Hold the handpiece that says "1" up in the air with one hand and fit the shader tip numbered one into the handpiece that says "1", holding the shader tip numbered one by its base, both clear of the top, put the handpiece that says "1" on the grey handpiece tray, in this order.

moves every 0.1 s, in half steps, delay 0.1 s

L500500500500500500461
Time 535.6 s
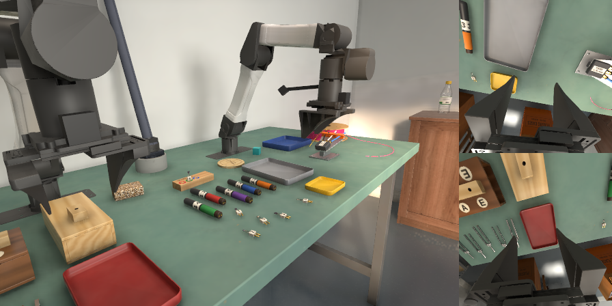C514 R449534329501600500572499569075 L555536432500600499571501570075

L492500496
L478502491498500498500
L453504479496498496500
L426504466490496491500
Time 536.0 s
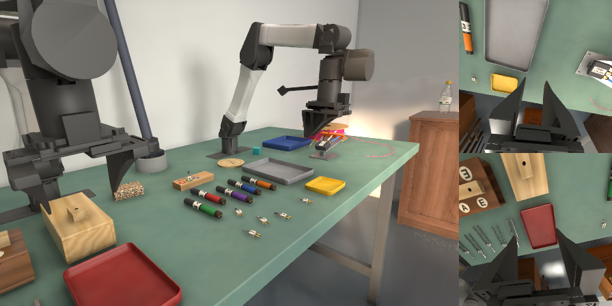C514 R449534329501600500572499569075 L554537431500600499572501570036

L405504451487494485500
L393506442483492481500
L389510436481490479500
L390514430479486479500
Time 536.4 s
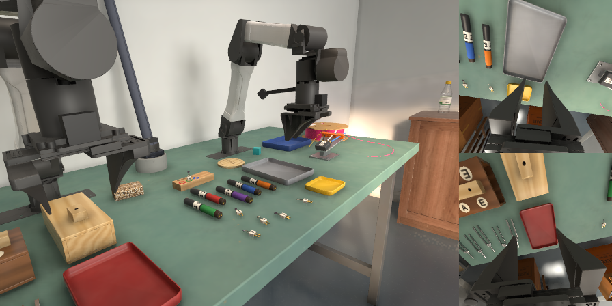C514 R449534329501600500572499569075 L538537426504600496574500568036

L392516426477484477500
L394516424475484477500
L394514422475484477500
L396514420475482477500
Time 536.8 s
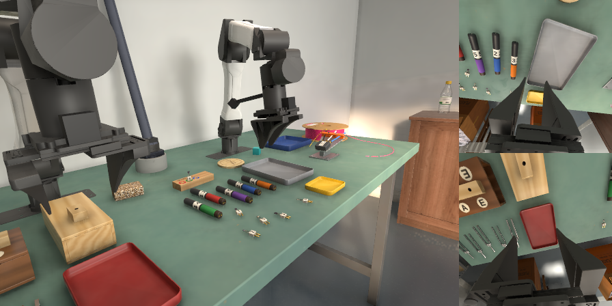C514 R449534329501600500572499569075 L519540418512599488574499568036

L396518420475482479500
L396522420475482479500
L398530420475482479500
L402536421475482479500
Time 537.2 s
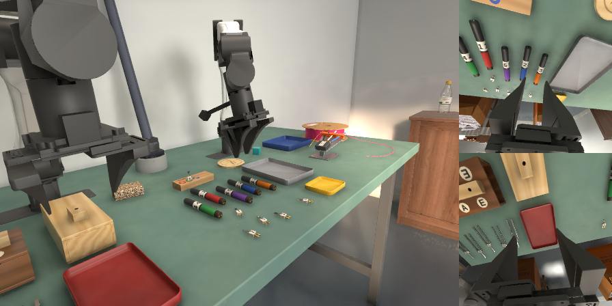C514 R449534329501600500572499569075 L502542408521595479573499569036

L412542419475484479500
L424546416475484481500
L442544423479486485500
L462536434
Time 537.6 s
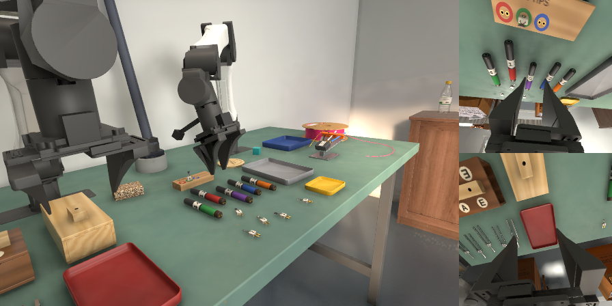C514 R449534329501600500572499569075 L487549398530591473571498571036

L479524451
hold
hold
hold
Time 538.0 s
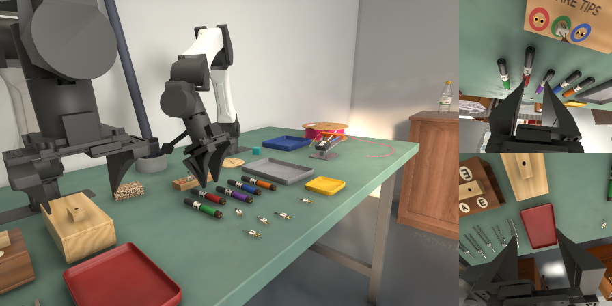C514 R449534329501600500572499569075 L483553392534589470568499573036

L501502490
L497506484492496500500
L493512478490498499500
L490518471486498501500
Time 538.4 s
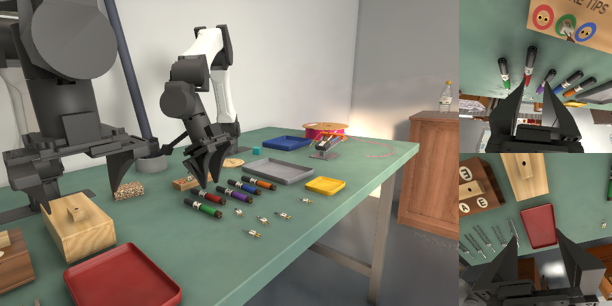C514 R449534329501600500572499569075 L483554391534589469568500574036

L490524469486498501500
L492526471
L495524476
L497522482492498500500
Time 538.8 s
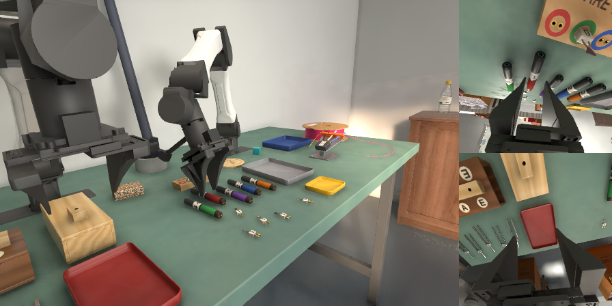C514 R449534329501600500572499569075 L481557388534588466568503573036

L501516488
L500512492
L500506492
hold
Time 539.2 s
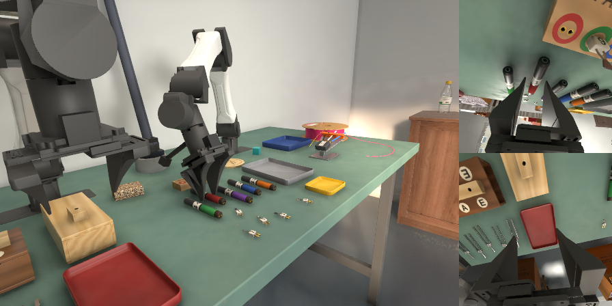C514 R449534329501600500572499569075 L481559387534587464568504573036

hold
hold
L502502496498498500464
hold
hold
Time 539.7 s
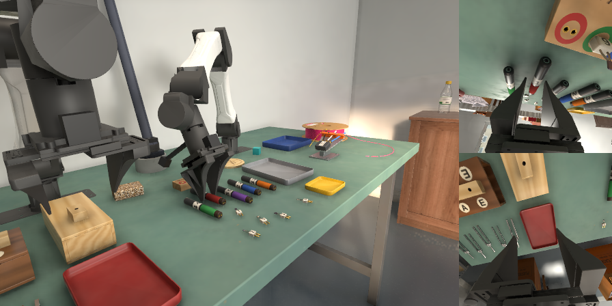C514 R449534329501600500572499569075 L481559387534587464568505573022

hold
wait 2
R507502510498502500460 L498486498498500500500
R519504521496504498460 L500466502498502500500
R532508538492508496468 L501438510500512504500
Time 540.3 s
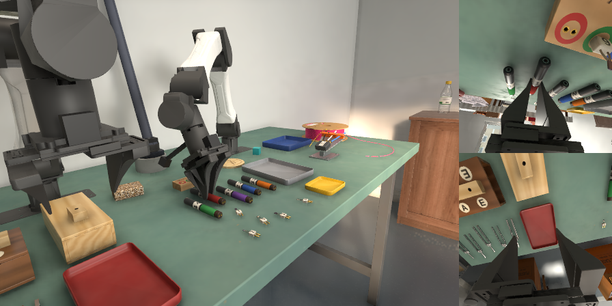C514 R449534329501600500572499569064 L481559387534587464568505574015

R549510553486512491500 L505414522502524506500
R563512561481518487500 L508408538504538508500
R575514564475524485500 L513412553505548510500
R583516563473528483500 L521422563504556508500
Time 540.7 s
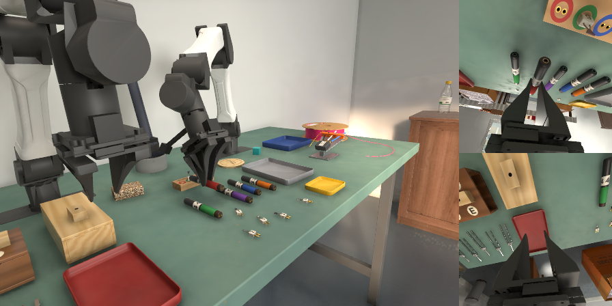C514 R453535337502600498573500569032 L482549387530586459571509570015

R587520561471530480500 L522434569502562506500
R589520557471532480500 L524442573496564504500
R589522555469534478500 L526448576492566500500
R593522555469534478500 L528452572486564497500
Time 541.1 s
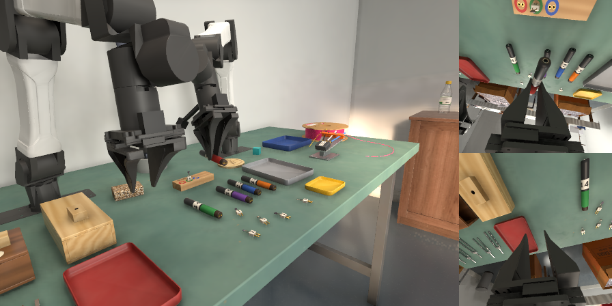C514 R464538349507599487578503563032 L487537396517587453584512552015

R593522555469534478500 L529456564482564495500
R593526555471534478500 L531462558478562493500
R591532555471534478500 L535466554474562491500
R587540553471534478500 L537468554473560486500
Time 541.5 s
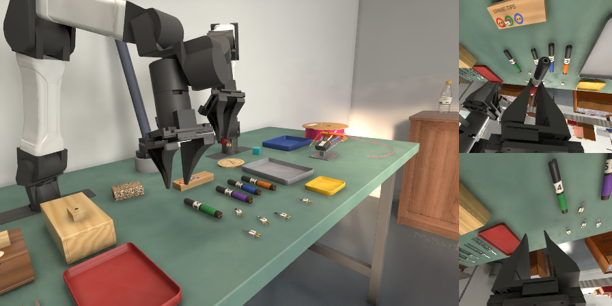C514 R476541360513596474584504554032 L492530408505583445595513529015

R585542551471532478500 L537470550471560484500
R584544539473530481500 L533474548471556482500
R579542528477528481500 L532476544471552482500
R567536514 L524480537475544483500
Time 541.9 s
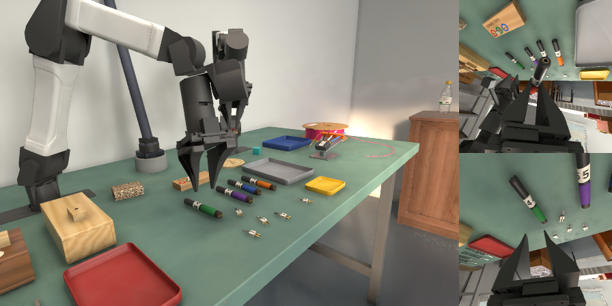C514 R487548370515591462589504545032 L499526417497576435599509506015

R552530505487518487500 L516482529481536487500
R536520498 L507486516487528489500
hold
hold
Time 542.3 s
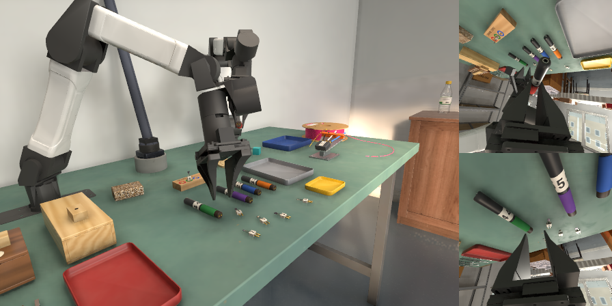C514 R495553373517588455593502538032 L504524423491570429599502490015

hold
R520502495494502494500
R536504496492500492500
R548510497491500489500
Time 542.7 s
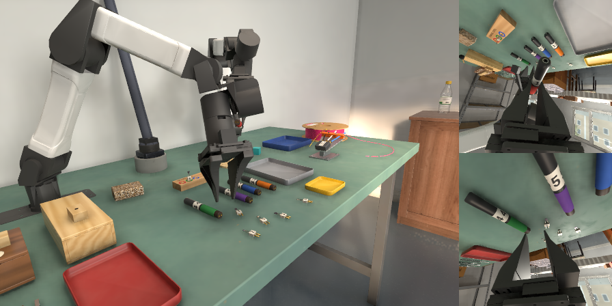C514 R496554372517587454593501536032 L503523423489569428599500486015

R552514495491500489500
R540516494
R528514494492502494500
R516510495
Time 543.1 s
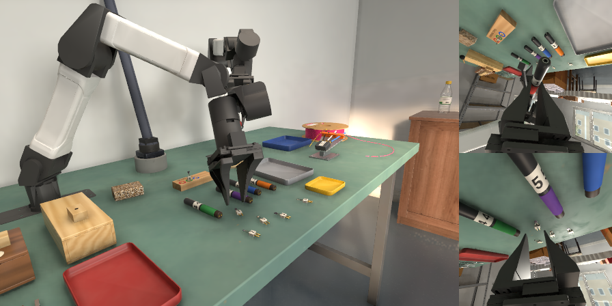C514 R502556372520585451593499537032 L503523423489569428599500485015

hold
hold
hold
R502504496498502498492
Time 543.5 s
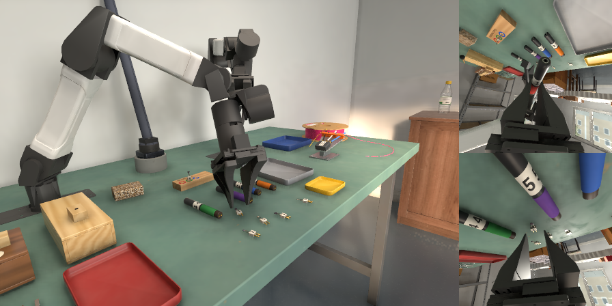C514 R503557372521584450593499537032 L503523423489569428599500485015

R500508498
R500514496
R500516496
R504518496
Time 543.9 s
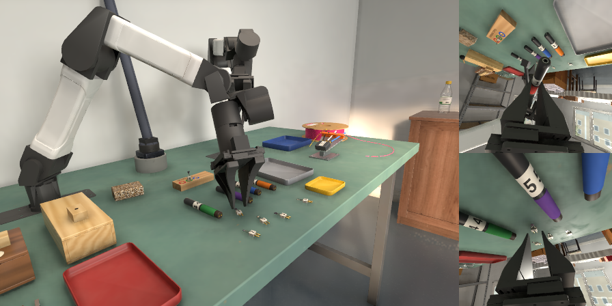C514 R503558372521584450593499537024 L503523423489569428599500485015

R504518498
hold
hold
hold
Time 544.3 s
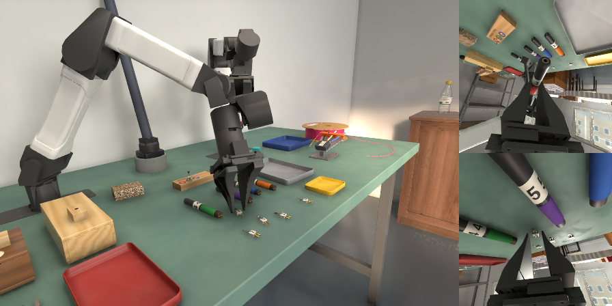C514 R502560372520584450593499536024 L503523423489569428599500485015

R506504498500500496476
hold
R508504500500500496500
hold
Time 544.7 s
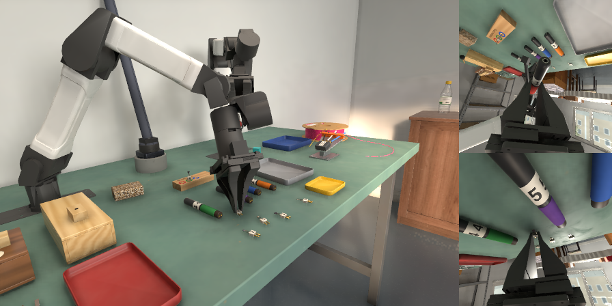C514 R502560371520584449593499536010 L503523423489569428599500485015

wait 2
R504484508504498494500 L498494494494508496500
R501464516511496489500 L499488488486512491500
R497440526521490481500 L497480478477518483500
R494424532531484476500 L498474468465524476500
R492422536538478470500 L500468462458528470500
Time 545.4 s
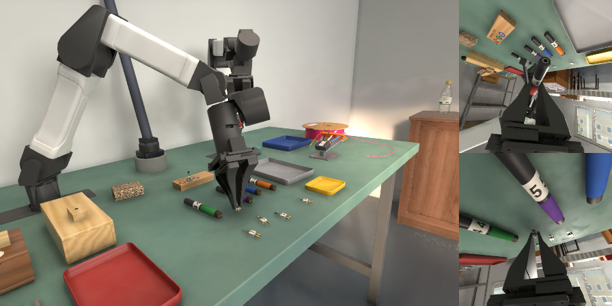C514 R502557372524584451593495537010 L503523423488567427598498482015

R490424540542476468500 L500464456454530467500
R488428543544474466500 L500458454452532465500
R487428547544472466500 L498456454450534463500
R485430551544472464500 L494454456448534463500
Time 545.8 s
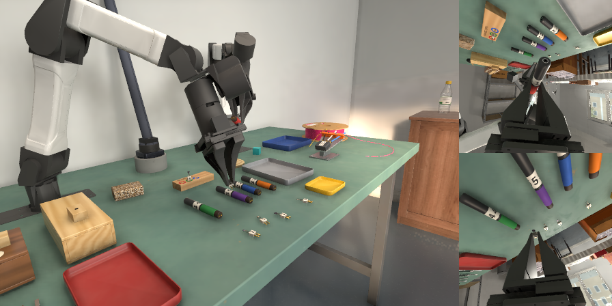C514 R498545376538587467588477541010 L503521420487556418595482473015

R483430553544470464500 L492454458448534463500
R479428555544470462500 L492450458448534463500
R475426557544470462500 L492448460448534463500
R471426557544470462500 L490446461446534463500
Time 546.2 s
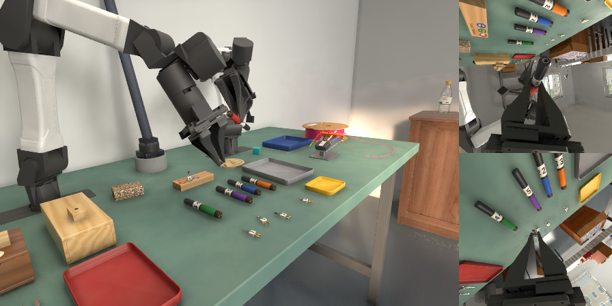C514 R494536381553584489579456543010 L502518416483542411586463466015

R467428556544470462500 L488446463446534463500
R461430558544470462500 L486446465446534463500
R457430560544470462500 L484444465446534463500
R455428562544470462500 L482444467444534461500
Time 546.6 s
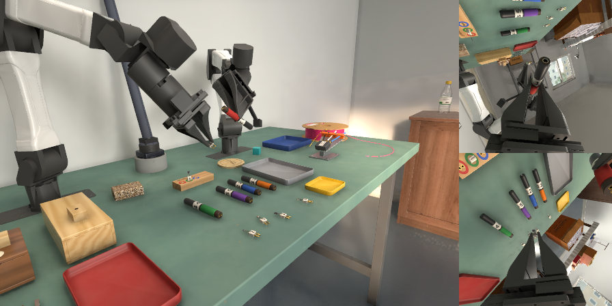C514 R488527386566575510566436540010 L502515412476528407575444464015

R455428562544470460500 L478444469444534461500
R453426560546470460500 L474444471444534461500
R451426559546472460500 L469442474442534461500
R451422557546472460500 L467442476442534461500
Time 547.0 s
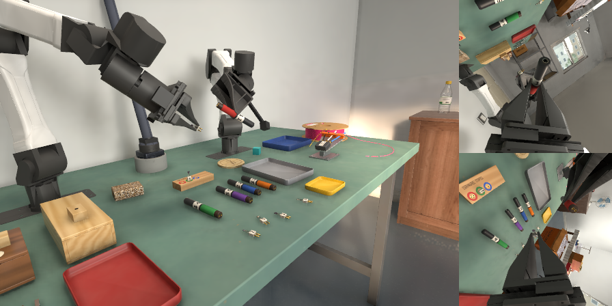C514 R480519393574560530551420533010 L500512408466514407560428467015

R451420557546472460500 L467442480442534461500
R453420560546472460500 L465442484442534461500
R455422560544472460500 L464442490440534461500
R459426562542472462500 L460446494440534461500
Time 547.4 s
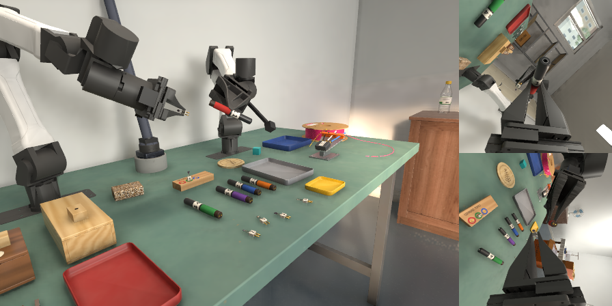C514 R473511400578540548534408520010 L496509405454502411545414475015

R467428558538474464500 L456448498440534461500
R479438549532480468500 L456446504442532461500
R490446540525484473500 L458448508444530463500
L463452510450524467500
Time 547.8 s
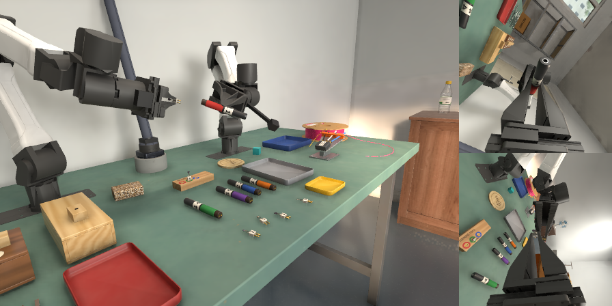C514 R467505408576519562520402505010 L492507403441493419529405487015

R499466514 L469460510459520474500
L477468509
hold
hold
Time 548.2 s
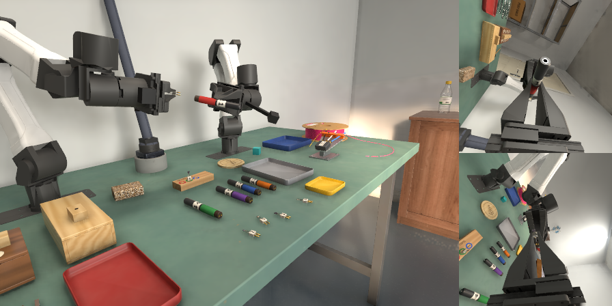C514 R467501411575509566513401499010 L488503403433488427517401501015

hold
R506498500506496498500
R514502499512496497500
R522504497514496497500
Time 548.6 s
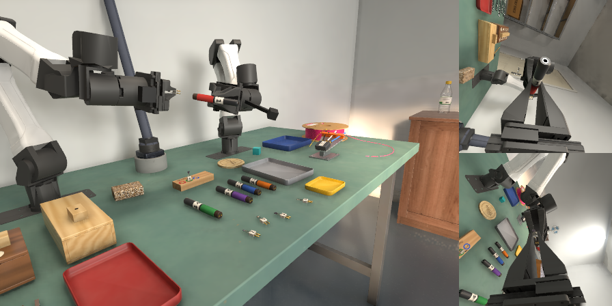C514 R467500411575508566512401499010 L487502403431486429515401504015

R524500497512496495500
R522490497
R518488497
R512488499
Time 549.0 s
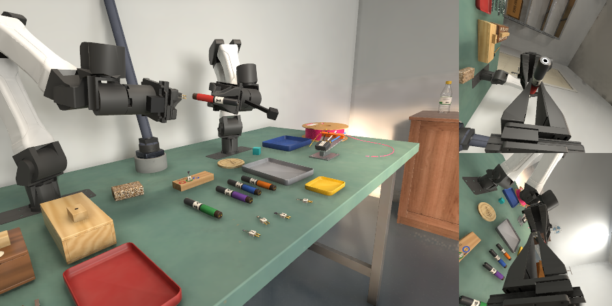C514 R471503410574506567514401493010 L487502403431486429515401505015

hold
hold
hold
R502492502
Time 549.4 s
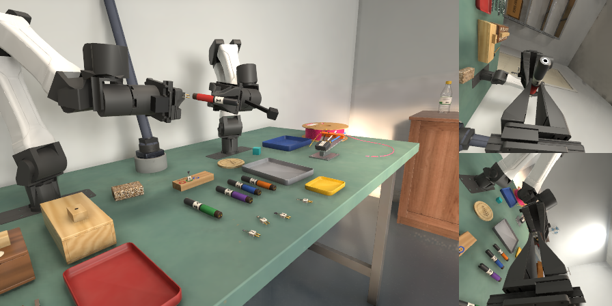C514 R473502410574504567512401492010 L487502403431486429515401505015

R506492500
R508494498
R508496498
hold
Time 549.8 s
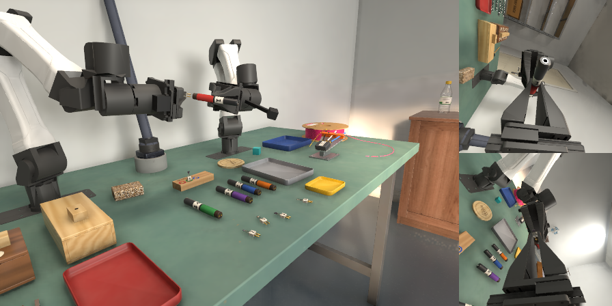C514 R473502409574504567512401492010 L487502403431486429515401505015

hold
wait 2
R500494498
R502494496
R504494496
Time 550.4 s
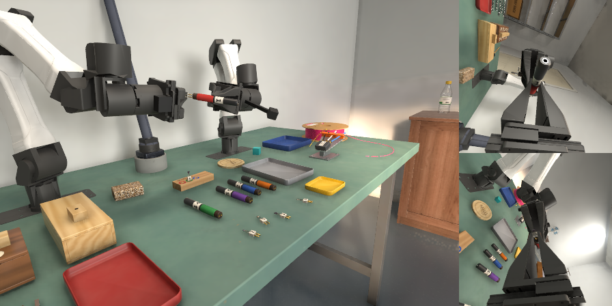C514 R474502409574504567512401492010 L487502403431486429515401505015

R506496496
R506496496
R506496496
hold
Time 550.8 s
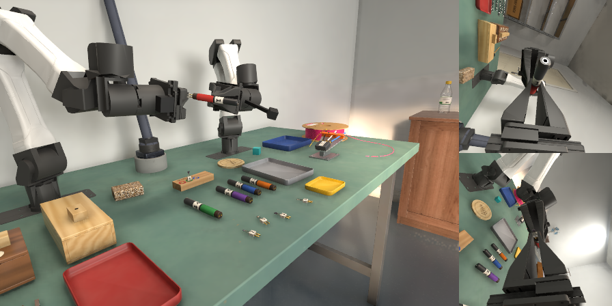C514 R475502408574504567512401492010 L487502403431486429515401505015

hold
R512500493500508500500 L488496505496506498500
R523506485500514502500 L479500509498512496500
R529506480500522502500 L473500513498516496500
R533508476500528500500 L467500516498520494500
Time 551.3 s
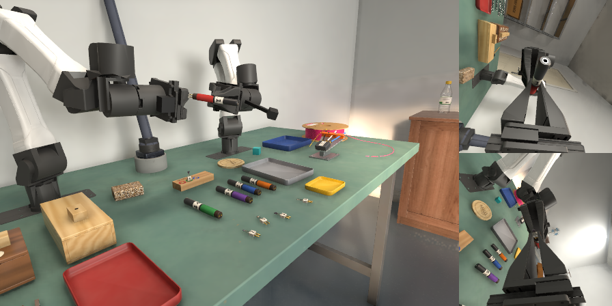C514 R475502408574504568512401492010 L486502403431486429515401504015

R536508470498532498500 L461500520498524496500
R542508464496536496500 L455500524500526496500
R548504457502540500500 L448494531493530490500
R557502451506544504500 L440490537487536485500
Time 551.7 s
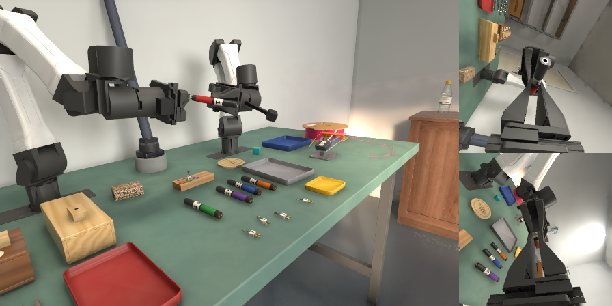C514 R476503408575503566511401492010 L486503403430487430516401503015

R565506443502550504500 L433492544489540485500
R571510438496554502500 L427494550495546488500
R572510436496556502500 L425494552493548488500
R572508434498556504500 L425494554491548485500
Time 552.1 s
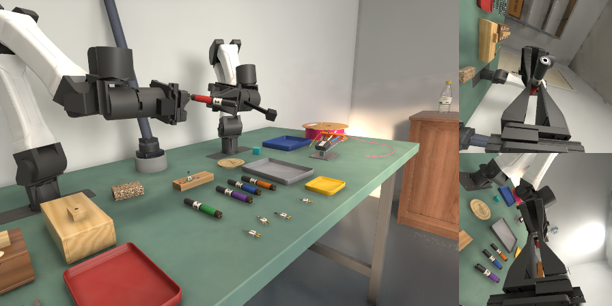C514 R476503408576503565512401491010 L485502404429487431515401504015

L425494554489548483500
hold
hold
hold
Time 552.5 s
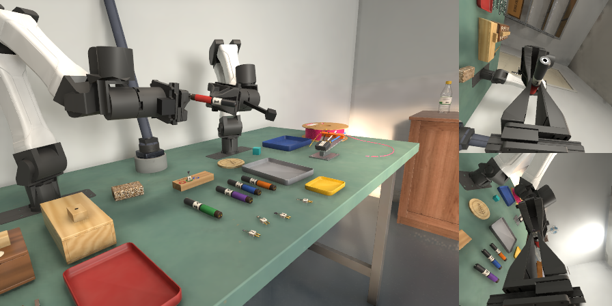C514 R477503407576503565511401491010 L484502404429486431515401504015

R551506455500540504500 L450496535493534488500
R534504472500526502500 L471496518494520492500
R519500485500516500500 L490498507498508496500
R508498494500506500500 L502500500498500498500
R506498496 L504500498498500498500
R506500496500506500500
L500498500498502498500
hold
R506500494 L494496504
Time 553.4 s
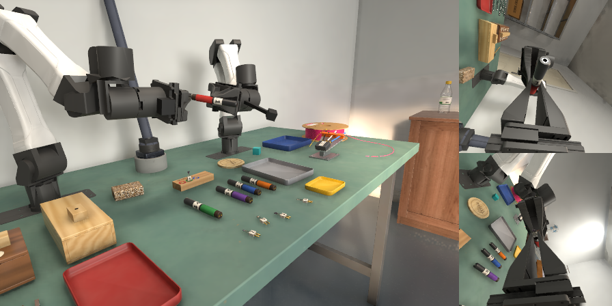C514 R477503408576502565511401490010 L486502403431487429515401504015

R511502491500508502500 L483496511496510496500
R517506485500512502500 L475496517496514496500
R523506481500518504500 L469494522494518494500
R529508478498522504500 L463492524494522494500
R534510472496526502500 L456492528496526494500
R538512464494530500500 L450494531496532494500
R549512453500538506500 L440490541491538487500
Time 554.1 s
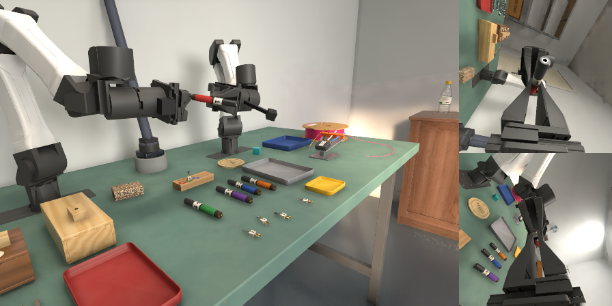C514 R477503408576503565511401491010 L485502404430486429515401504015

R559512441503548510500 L429488550485546481500
R566516433500554508500 L419490558487552481500
R572520426494558506500 L412492563491558483500
R574520422496560506500 L410492565489560481500
R576520420498562508500 L410490567487560479500
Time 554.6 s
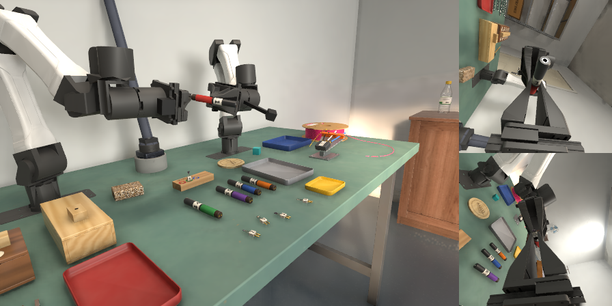C514 R477503407577503564512401491010 L485502404430487430516401503015

L410488567485560479500
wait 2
R564512435500554506500 L423488558485552481500
R553508447500544504500 L435488547487542485500
R540508460500534504500 L450488537489532487500
R529506474500524502500 L465488526490524491500
R517504485500516500500 L479490519492514494500
R506502494500508500500 L491490510494506496500
R504502496500506500500 L491490510494504498500
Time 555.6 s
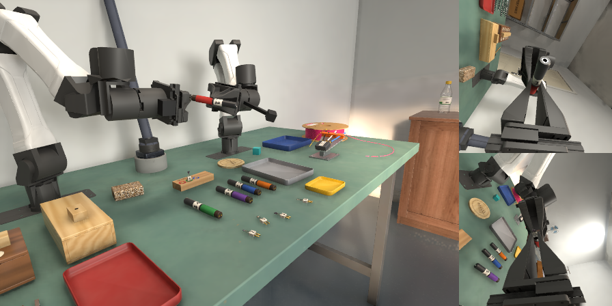C514 R477503407576503565512401491010 L485503404430487429516401502015

L491490510
hold
hold
R513502489500510500500 L485494511496510496500
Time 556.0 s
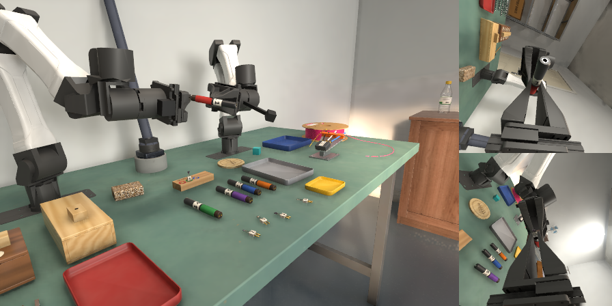C514 R476503408576502565511401490010 L486503404431487429516401502015

R519502483500514500500 L479498513498514496500
R523502479500518502500 L473498517498518496500
R527502473498524502500 L467498520496522494500
R532504470496528502500 L461498524498526496500
R538506464494532502500 L454498528498530496500
R549508453500540504500 L442496537493538490500
R559508441504548508500 L431492546487544483500
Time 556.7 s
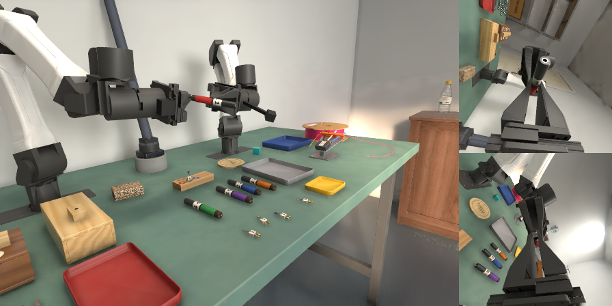C514 R476503408576503564511401491010 L485503404431487429516401502015

R566510433500554508500 L423494556489552483500
R572514428494558504500 L415496561493558486500
R574514424496560504500 L412496563491560483500
R574514422498562506500 L410496565489560481500
L412494565
hold
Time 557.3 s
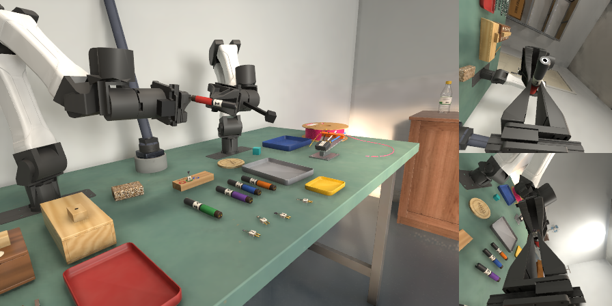C514 R477504407577504564512401491010 L485503404430487430517401502015

hold
R555506443500546504500 L433494548491544485500
R538502464500532502500 L454496532493530490500
R521498479500520500500 L475498517496518494500
R506494494500508498500 L494500506498506496500
R500496500500502498500 L502502500500500498500
R496496506500498498510 L508504496500496500500
R496496506500498498507 L508504496
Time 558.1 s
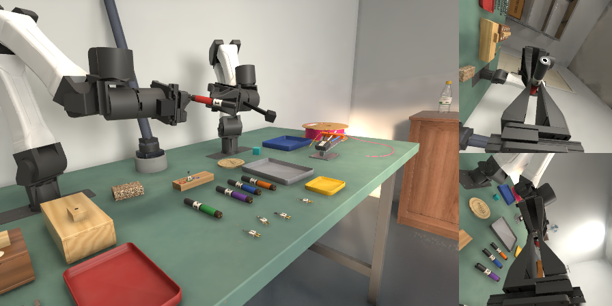C514 R476503408576503564512401491014 L486503404431487429516401502015

hold
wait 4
R498498500
R498500502
hold
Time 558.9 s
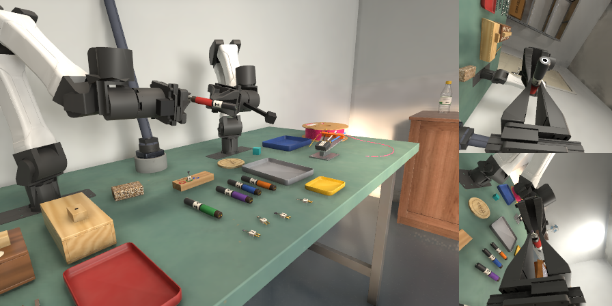C514 R476503408576503565512401491017 L486504403432488428517401501015

hold
hold
R500496500500500498483
hold
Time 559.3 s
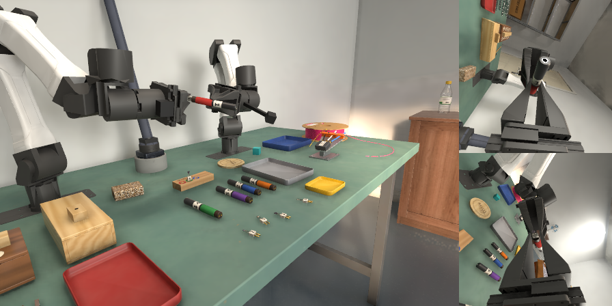C514 R476504409576503565512401491017 L486504403432488428517401501015

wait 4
R515500489498510500500 L481490513494510496500
R527502477498520502500 L463482524490522493500
R540504464502530504500 L448478533487532487500
R551508455504538506500 L438478541483538483500
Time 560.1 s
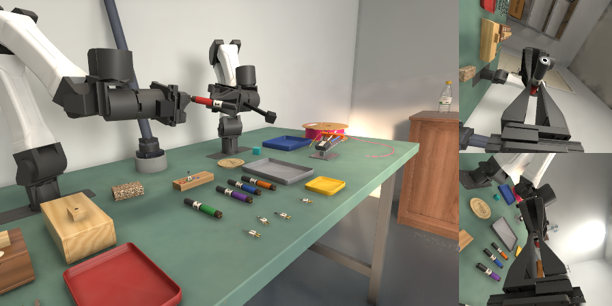C514 R476504408576503565512401491010 L486504404431487429517401502015

R557512447498544504500 L429482546487546485500
R561516441492548502500 L425486550491550487500
R561516439494550504500 L423486552491550487500
R563516437496550506500 L423484552487550485500
R563514437498550506500 L423484552485550483500
